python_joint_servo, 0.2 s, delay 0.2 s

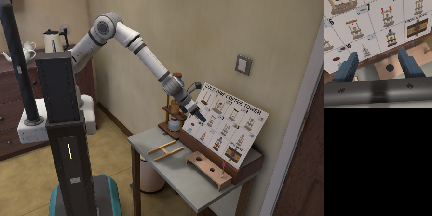R joints 126 40 93 64 26 88, -277 -619 291, 1 -65 -76, -100 -2 0, 68. Torso joints 537. Base. Camera -1246 -141 929, 83 -25 -49, -27 -96 3
arm.servo_j([2.194, 0.703, 1.626, 1.125, 0.449, 1.537])
arm.gripper.move(0.068)
torso.move(0.537)
base.move(0.000, 0.000, 0.000)

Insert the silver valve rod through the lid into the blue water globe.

arm.servo_j([2.275, 0.882, 1.440, 1.191, 0.413, 1.509])
